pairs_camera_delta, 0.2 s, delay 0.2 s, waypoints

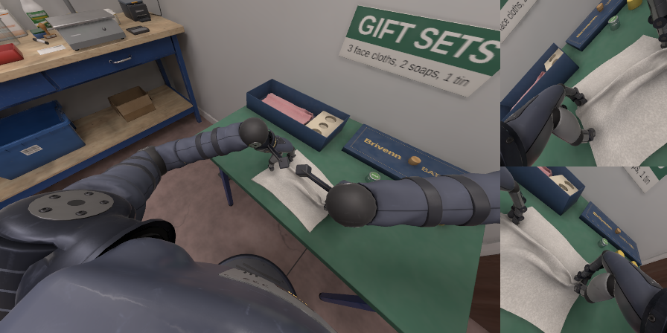R 234 111 484, 1 59 81, 74 -55 39, 1, tips 18 35 125, 26 51 126, 8 51 124, -10 43 56, -22 41 51. L 106 -8 597, 1 58 82, -84 45 -31, 55, tips 14 -15 124, 24 -83 126, 7 -87 125, -10 -40 66, -21 -39 60. Base. Camera 496, 0 -58 -81

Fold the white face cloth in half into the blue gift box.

R: position x=+0 y=+0 z=+1 rotation rx=+0.4 ry=+0.4 rz=-0.4 grip=-1 thumb thumb_x=+1 thumb_y=+34 thumb_z=-15 index index_x=-8 index_y=-18 index_z=-8 middle middle_x=-4 middle_y=-13 middle_z=-7 ring ring_x=+0 ring_y=+0 ring_z=+0 little little_x=+1 little_y=+0 little_z=+0 | L: position x=-3 y=+4 z=+2 rotation rx=-0.3 ry=-0.3 rz=+0.2 grip=-46 thumb thumb_x=+3 thumb_y=-33 thumb_z=-8 index index_x=-1 index_y=+17 index_z=-2 middle middle_x=-1 middle_y=+18 middle_z=-3 ring ring_x=+0 ring_y=+0 ring_z=-3 little little_x=+1 little_y=+0 little_z=-3 | base forward=+0 left=+0 turn_left=+0.0
